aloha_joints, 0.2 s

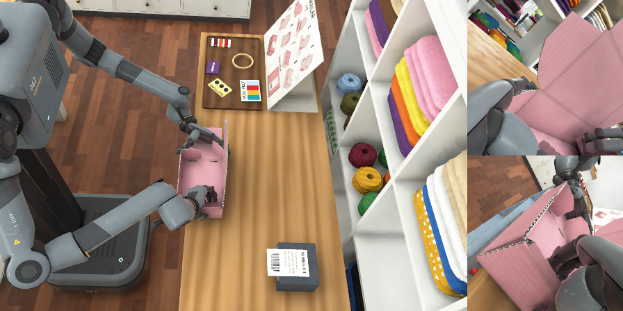R joints 8 43 -30 110 61 -52 -68, 518 -157 858, 43 0 -90, -1 100 -1, 38, tips 16 26 122, 27 81 125, 6 80 125, -15 75 121. L joints 3 26 -24 85 128 -34 -21, 503 32 865, -2 -100 -8, -100 2 -1, 96, tips 20 37 106, 31 -125 110, 6 -126 111, -19 -121 112. Torso joints 745. Base. Camera 552 -704 1991, 4 55 -83, 100 1 5
[0.045, 0.451, -0.425, 1.479, 2.236, -0.600, -0.363, 1.00, 0.020, 0.037, 0.106, 0.031, -0.125, 0.110, 0.006, -0.126, 0.111, -0.019, -0.121, 0.112, 0.137, 0.758, -0.526, 1.920, 1.064, -0.914, -1.187, 0.40, 0.016, 0.026, 0.122, 0.027, 0.081, 0.125, 0.006, 0.080, 0.125, -0.015, 0.075, 0.121, 0.745, 0.000, 0.000, 0.000]

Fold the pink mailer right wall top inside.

[0.040, 0.375, -0.359, 1.380, 2.274, -0.699, -0.449, 1.00, 0.017, 0.032, 0.110, 0.031, -0.124, 0.111, 0.006, -0.126, 0.111, -0.019, -0.121, 0.112, 0.140, 0.761, -0.513, 1.912, 1.093, -0.912, -1.203, 0.23, 0.019, 0.041, 0.119, 0.025, 0.061, 0.121, 0.006, 0.069, 0.122, -0.015, 0.075, 0.121, 0.744, 0.000, 0.000, 0.001]
